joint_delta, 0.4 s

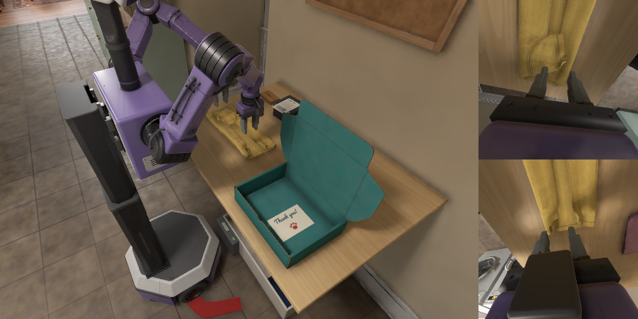R joints 157 17 28 120 -17 -59 -29, 415 -136 121, 0 0 -100, 100 -2 0, 40. L joints 137 29 51 117 102 77 -42, 414 95 118, 0 1 -100, -100 -7 0, 40. Torso joints 719. Base. Camera -69 -839 795, 37 60 -71, 85 -53 0

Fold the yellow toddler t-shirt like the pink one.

R549455461542554553644500 L469409515400539493681500 T499 B500500500
